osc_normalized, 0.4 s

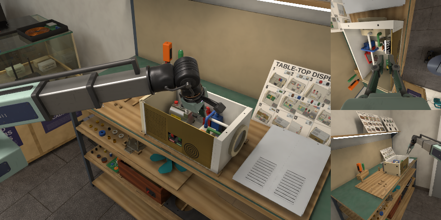R 595 -551 259, 41 1 -91, -91 0 -41, 12. Base. Camera -33 -926 829, 61 52 -60, 63 -77 -2

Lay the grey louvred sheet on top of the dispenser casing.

[-0.059, -0.497, -0.003, 0.012, -0.629, -0.004, 0.75, 0.000, 0.000, 0.000]
